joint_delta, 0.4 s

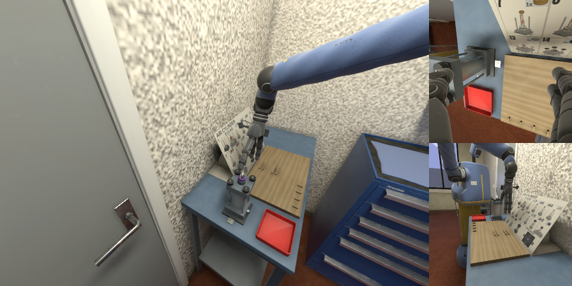R joints 125 19 -127 101 -55 47 -167, 696 -28 172, -33 13 -94, 87 -35 -35, 152, tips 0 -87 178, 15 91 178, -15 91 178. Torso joints 634. Base. Camera 145 14 619, 81 17 -56, 20 -98 0

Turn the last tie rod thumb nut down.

R522506506534504492516500t500499500i500500500m500500500 T499 B500500500
